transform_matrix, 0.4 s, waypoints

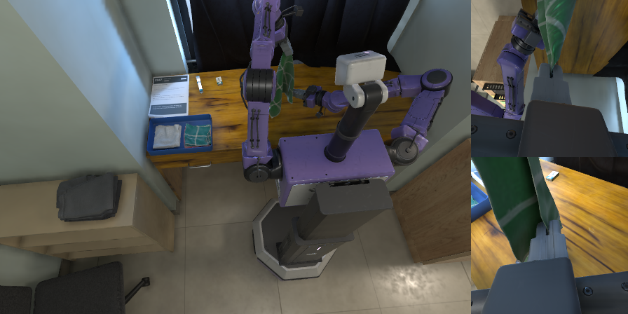R 488 23 204, 61 73 -31, 77 -64 0, 2. L 498 73 435, -10 -46 -88, 98 -21 0, 2. Base. Camera -342 318 1179, 47 0 -88, -8 -100 -4
right matrix: 0.202 0.767 0.609 0.488 0.240 -0.642 0.728 0.023 0.950 -0.001 -0.314 0.204; gripper: 0.002
left matrix: 0.187 0.977 -0.100 0.498 0.863 -0.212 -0.459 0.073 -0.470 -0.001 -0.883 0.435; gripper: 0.002
base: 0.000 0.000 0.000

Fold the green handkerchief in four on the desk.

right matrix: 0.217 0.794 0.568 0.492 0.281 -0.608 0.743 0.018 0.935 -0.002 -0.356 0.209; gripper: 0.000
left matrix: 0.391 0.909 -0.145 0.500 0.832 -0.416 -0.366 0.079 -0.393 0.022 -0.919 0.431; gripper: 0.000
